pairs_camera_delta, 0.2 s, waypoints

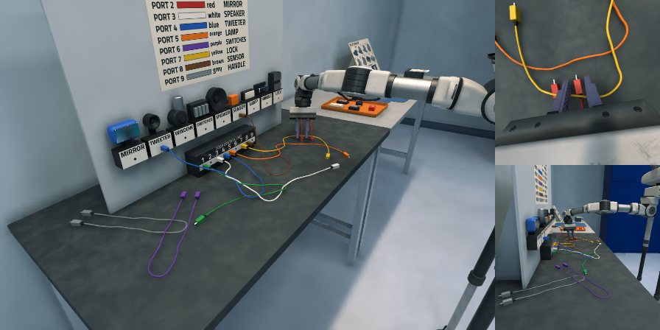R 233 -124 1232, -3 100 1, -99 -3 16, 27. Base. Camera 497, -4 -88 -47

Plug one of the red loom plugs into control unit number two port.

position x=+2 y=-4 z=+7 rotation rx=+0.0 ry=+0.0 rz=+0.0 | base forward=+0 left=+0 turn_left=+0.0
